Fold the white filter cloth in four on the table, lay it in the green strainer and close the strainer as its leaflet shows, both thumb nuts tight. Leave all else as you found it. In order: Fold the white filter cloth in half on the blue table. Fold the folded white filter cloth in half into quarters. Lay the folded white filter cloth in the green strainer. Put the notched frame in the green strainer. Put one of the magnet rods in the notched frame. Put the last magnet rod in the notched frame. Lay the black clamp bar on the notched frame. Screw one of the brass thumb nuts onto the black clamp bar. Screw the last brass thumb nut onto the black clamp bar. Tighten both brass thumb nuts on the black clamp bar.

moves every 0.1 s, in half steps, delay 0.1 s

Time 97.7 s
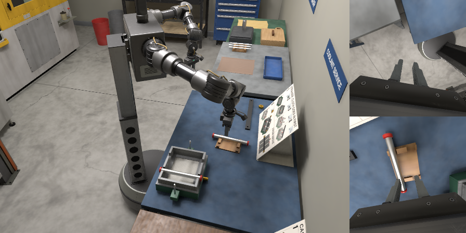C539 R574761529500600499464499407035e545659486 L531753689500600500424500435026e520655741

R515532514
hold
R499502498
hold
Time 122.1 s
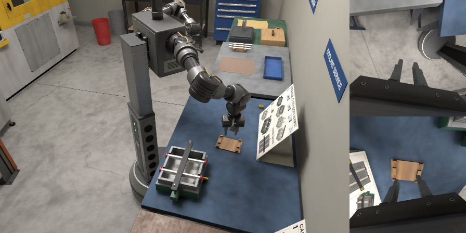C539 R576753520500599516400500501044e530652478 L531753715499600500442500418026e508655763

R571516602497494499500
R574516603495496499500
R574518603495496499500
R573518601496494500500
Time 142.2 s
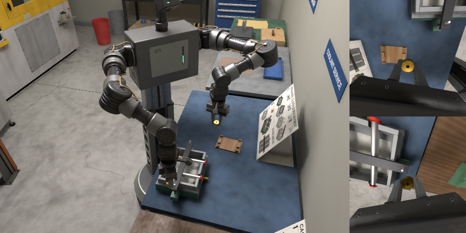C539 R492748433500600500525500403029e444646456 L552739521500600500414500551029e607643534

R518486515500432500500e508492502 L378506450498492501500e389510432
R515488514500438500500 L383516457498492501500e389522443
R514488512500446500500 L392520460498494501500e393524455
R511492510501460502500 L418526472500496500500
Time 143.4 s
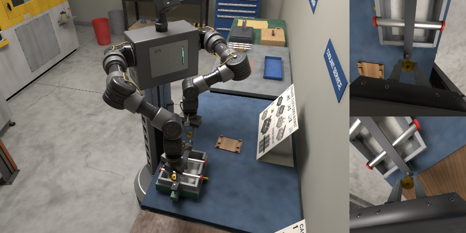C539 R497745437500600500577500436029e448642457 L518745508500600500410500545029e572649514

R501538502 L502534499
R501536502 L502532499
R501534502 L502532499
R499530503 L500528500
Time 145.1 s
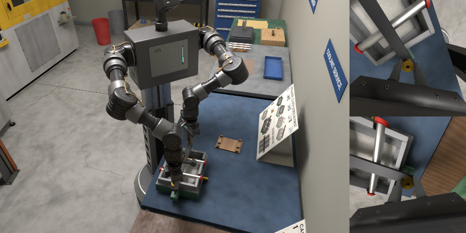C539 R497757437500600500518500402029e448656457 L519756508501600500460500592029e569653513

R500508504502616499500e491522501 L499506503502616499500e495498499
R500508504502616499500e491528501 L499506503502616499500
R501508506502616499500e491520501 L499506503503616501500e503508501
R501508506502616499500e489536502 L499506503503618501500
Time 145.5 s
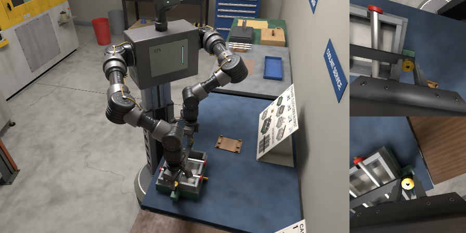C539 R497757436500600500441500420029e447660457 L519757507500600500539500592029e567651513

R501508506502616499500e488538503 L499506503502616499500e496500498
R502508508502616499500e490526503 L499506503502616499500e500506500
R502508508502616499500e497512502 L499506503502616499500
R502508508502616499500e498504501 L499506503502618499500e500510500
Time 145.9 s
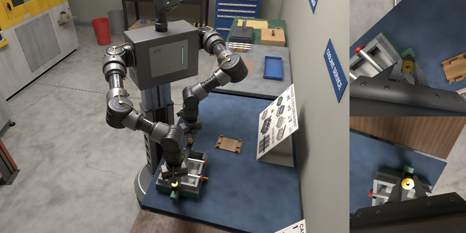C539 R497757436500600500401500488029e445665457 L518757507500600499594500535029e567651513

R505508509502616499500e501510502 L499506503502616499500
R505508509502616499500e497508502 L501506502502618499500e493502497
R505508509501616497500e497506499 L501506502502618499500e497506499
R507508508501616497500e502502499 L501506502502616499500
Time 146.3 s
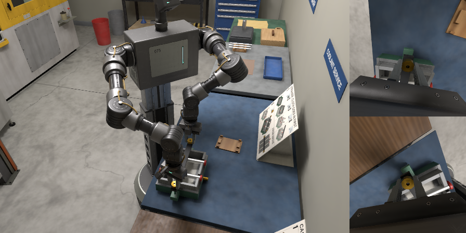C539 R496757436500600500423500564029e445666457 L518757507500600500589500455029e567650513

R507508508501618497500e500510500 L501506502502618499500e499510498
R506508506501616497500e500508500 L501506502502616499500
R508508505502614496500e502506499 L501506502502616499500e495500499
R508508505502616496500e502506499 L501506502502616499500e497506499
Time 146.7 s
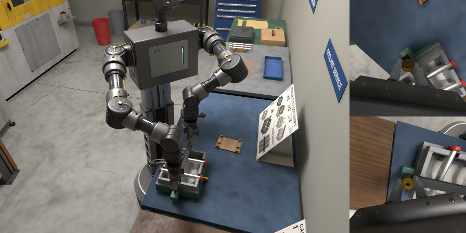C539 R496757437499600499494501600029e445666457 L518757507500600500529500404029e568651513

R508508505501616497500e500502500 L501506502502616499500
R507508503501616497500e496508500 L501506502502616499500e500508500
R507508503501616497500e500508500 L501506502502618499500
R507508503501608497511e500510500 L501506502502610499511
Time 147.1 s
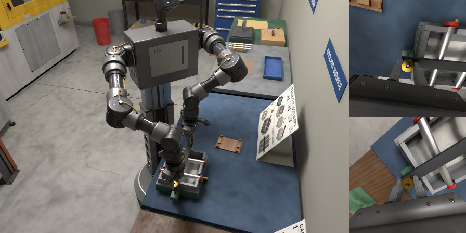C539 R496757437500600500569500573029e445666457 L518757508500600500450500413029e567650513

R505508501501572497500 L501506502502572499500
L501506502502530499500
hold
hold
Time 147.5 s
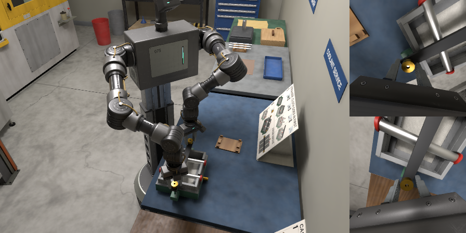C539 R497758437500600500596500529040e445667457 L518758508500600501414500449040e566649513

hold
hold
R500500500500502500500
hold
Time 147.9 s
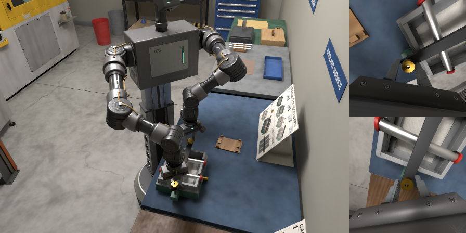C539 R497758437501600500596499530040e444667457 L518757508500600501414501450040e565649513

R500500500500500500500
R500498500 L500498500
R499494498 L500496500
R498492497500476500500 L500496500498478501500
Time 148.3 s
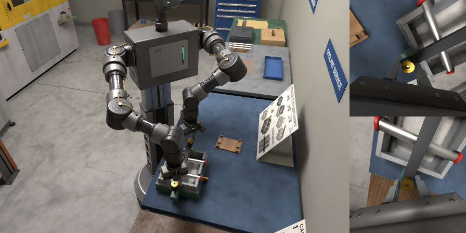C539 R497758437501600500596499529040e444667457 L518757508500600501414501450040e565649513

R498494497500436500500 L500498500498436501500
R500500500500404500500 L500500500500404500500
R501500502500394500500e506474499 L500500500500392500500
R501500502498392501500 L500500500499392498500
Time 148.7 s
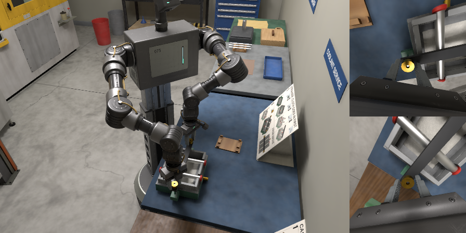C539 R497757437501600500578499563040e444665457 L518757508500600500438500421040e568651513

R498498501498392501500 L500500500499392498500
R498500501500390500500 L500500500500392500500
R500500500500390500500e512472500 L500500500500390500500
R501500502499392498500 L500500500500392500500
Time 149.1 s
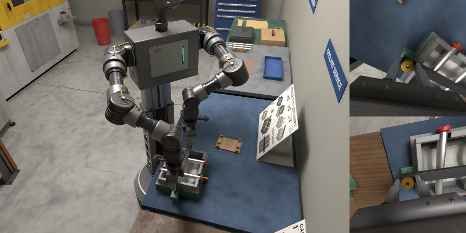C539 R497757437500600500512500599040e446660457 L518757507500600500511500401040e570656514

R500500500499390498500 L500500500500390500500
R498500501500392500500 L501500502499392498500
R500498500498392501500 L498500501499390498500e500504500
R501500502500392500500 L498500501499390498500e499494498
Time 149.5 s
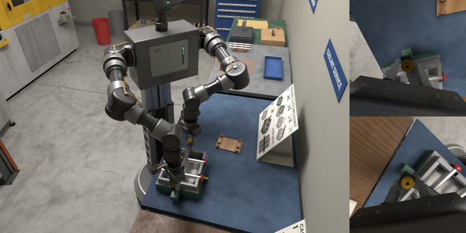C539 R497757437501600500439500579040e448655457 L519757507500600501577500436040e572661515

R500500500499390498500e505484501 L500500500500390500500
R500500500499392498500e499498498 L500500500500392500500e500500500
R500498500497392499500e497498499 L500500500500392500500e497498499
R500500500498390501500e502504499 L500500500499392498500
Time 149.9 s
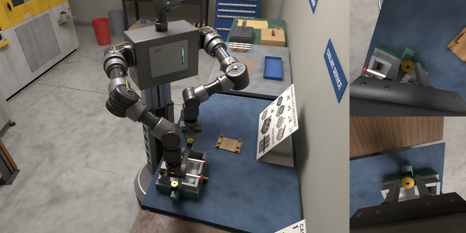C539 R497757437501600500401501515040e450652457 L519757507500600501600500508040e572661515

R500500500500390500500e500504500 L500500500499390498500e500500500
R500500500500390500500e502502499 L500500500500390500500e499492498
R500500500500392500500e502500499 L501500502500392500500
R500498500499392498500e497502499 L498498501500392500500e499496498
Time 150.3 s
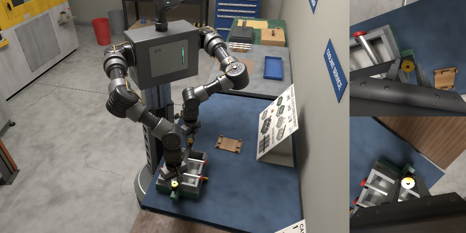C539 R497757437501600500419501441040e450652457 L519757507500600500566499575040e572661515

R500500500499392498500e496502498 L498500501500390500500
R500500500497390499500e499498498 L500500500499390498500e501508502
R498502501498390501500e503500501 L501502502500390500500e500500500
R500500500500390500500e498500501 L501500502500390500500e497494499
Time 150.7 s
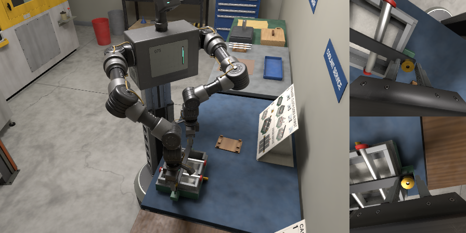C539 R497757437501600500482500402040e449652457 L518757507500600500495500600040e572662515

R500498500500390500500e500498500 L500498500500390500500
R500498500500392500500e500500500 L500500500500392500500e497498499
R501500502498390501500 L500500500500390500500e497496499
R500500500500414500500e507492500 L500500500500416500500
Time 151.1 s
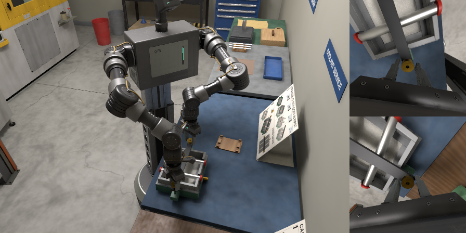C539 R497757437501600500556500417040e450652457 L518757507500600500426500567040e572662515

R500500500500456500500 L500500500500456500500
R500500500500488500500
hold
R501500502500500500460 L498500501500500500460
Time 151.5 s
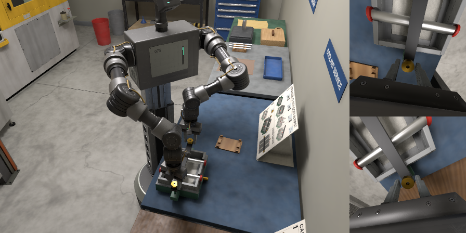C539 R497757437500600500584500445040e451651457 L519757507500600500406500534040e572662515

hold
hold
L501500502
hold
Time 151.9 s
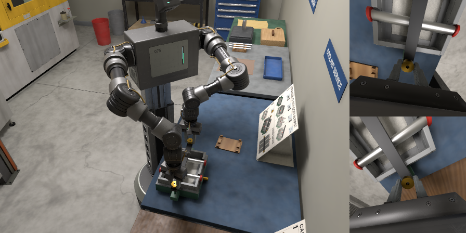C539 R497757437500600500584500445031e451651457 L518757507500600500406500534030e572662515

hold
R500498500500524500500 L501500502500524500500
R500500500500566500500 L501500502500566500500
R500500500500600500500 L501500502500598500500e490474495
R500500500500612500500 L501500502500612500500
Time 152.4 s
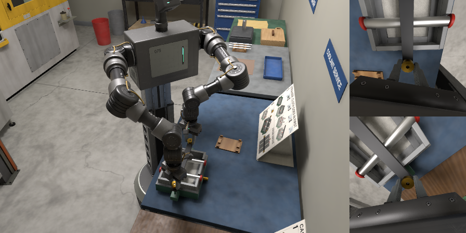C539 R497757437500600500564500423031e450652457 L518757507500600500420500560030e572661515

R500500500500612500500 L501500502500614500500
R500500500502612499500 L501500502500614500500
R500498500502612499500 L501500502500612500500e485474495
R500500500500612500500 L503500501500612500500
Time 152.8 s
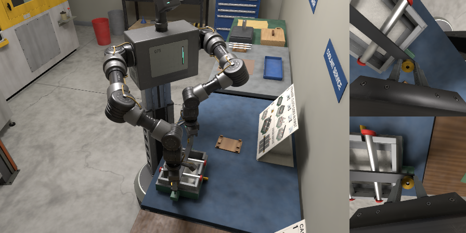C539 R497757437501600500490500400031e447658457 L518757507500600500487500599030e570656514

R500500500502612499500 L503500501502612499500
R500500500502612499500 L503500501502612499500
R501500502502612499500 L503500501500612500500e496492498
R501500502502612499500 L502500499500612500500
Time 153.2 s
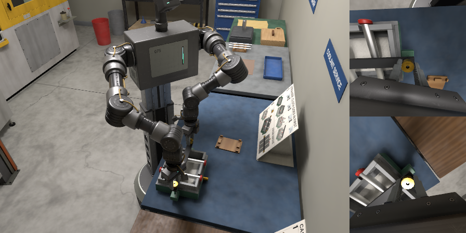C539 R497757437500600500422500437031e445663457 L518757508500600500561500579030e567651513

R501500502502612499500e496508500 L502500499500612500500e496498498
R501500502502612499500 L502500499500612500500e502502499
R501500502502614499500e497496499 L502500499500612500500
R501500502502612499500 L502500499500612500500e502504499
